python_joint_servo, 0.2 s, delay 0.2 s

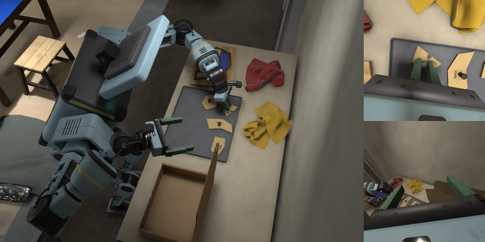R joints 52 104 19 137 81 -39 -136, 456 -272 1210, 89 41 -21, 42 -91 4, 110. L joints 117 36 -90 96 -109 74 48, 611 153 828, 33 -9 -94, -25 -97 0, 16. Torso joints 334. Base. Camera 559 -896 2180, -10 57 -82, 99 12 -3
right.servo_j([0.899, 1.809, 0.331, 2.395, 1.422, -0.673, -2.377])
right.gripper.move(0.110)
left.servo_j([2.035, 0.623, -1.565, 1.668, -1.905, 1.288, 0.831])
left.gripper.move(0.016)
torso.move(0.334)
base.move(0.000, 0.000, 0.000)

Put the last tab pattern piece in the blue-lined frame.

right.servo_j([0.901, 1.807, 0.331, 2.396, 1.422, -0.675, -2.378])
left.servo_j([2.055, 0.626, -1.552, 1.678, -1.887, 1.311, 0.830])
left.gripper.move(0.013)
